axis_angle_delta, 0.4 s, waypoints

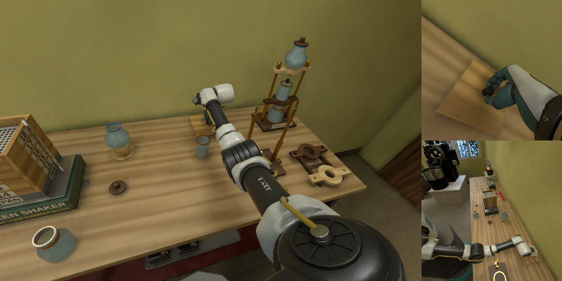R 625 -566 39, 0 0 -100, 90 -43 0, 19, tips 15 28 125, 25 63 126, 6 62 126, -10 40 66, -21 39 60. Base. Head -42 40. Camera 99 -62 602, 51 -51 -69, -67 -74 6

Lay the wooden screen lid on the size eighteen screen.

position: 0.0 0.0 0.0; gripper: 0.2; thumb: 0.1 1.4 -0.4; index: -0.2 -0.9 -0.3; middle: 0.0 -0.6 -0.3; ring: 0.0 0.1 -0.2; little: 0.0 0.0 -0.3
base: 0.0 0.0 0.0
